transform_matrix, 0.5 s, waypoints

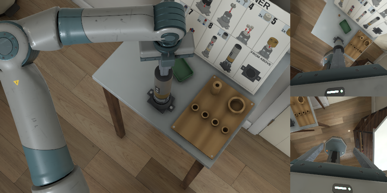R 398 -21 329, 0 0 -100, 0 -100 0, 128. L 458 474 250, 0 0 -100, 91 -42 0, 0. Camera 202 125 1253, 16 29 -94, 87 -50 -1
right matrix: 1.000 0.000 -0.003 0.398 0.000 -1.000 -0.001 -0.021 -0.003 0.001 -1.000 0.329; gripper: 0.128
left matrix: 0.422 0.907 0.003 0.458 0.907 -0.422 0.000 0.474 0.001 0.002 -1.000 0.250; gripper: 0.000

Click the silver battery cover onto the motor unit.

right matrix: 1.000 0.000 -0.002 0.399 0.000 -1.000 -0.001 -0.020 -0.002 0.001 -1.000 0.330
left matrix: 0.423 0.906 -0.004 0.458 0.906 -0.423 0.004 0.474 0.002 -0.006 -1.000 0.258
